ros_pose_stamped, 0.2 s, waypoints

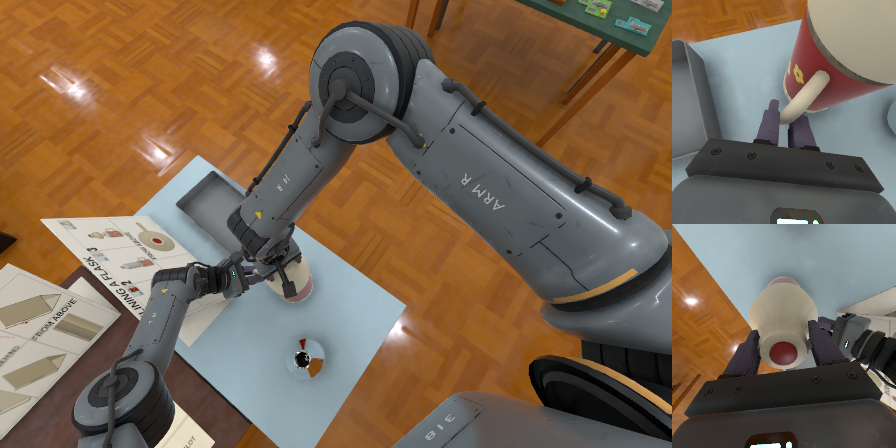R 428 -32 238, 0 0 -100, -1 100 0, 66. L 495 35 75, -11 -63 -77, -98 18 0, 17. Base. Camera 206 -32 987, 30 -21 -93, -58 -82 0
right_pose: {position: {x: 0.4277, y: -0.0324, z: 0.2381}, orientation: {x: -0.007, y: 1.000, z: 0.001, w: 0.001}}
right_gripper: {position: 0.0656}
left_pose: {position: {x: 0.4945, y: 0.0349, z: 0.0755}, orientation: {x: 0.603, y: -0.722, z: 0.217, w: 0.259}}
left_gripper: {position: 0.0174}
base: {forward: 0.0000, left: 0.0000, turn_left: 0.000}

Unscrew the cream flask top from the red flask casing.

right_pose: {position: {x: 0.4285, y: -0.0330, z: 0.2381}, orientation: {x: 0.015, y: 1.000, z: 0.001, w: 0.001}}
left_pose: {position: {x: 0.4948, y: 0.0347, z: 0.0755}, orientation: {x: 0.604, y: -0.722, z: 0.217, w: 0.258}}
left_gripper: {position: 0.0000}
base: {forward: -0.0001, left: 0.0000, turn_left: 0.000}
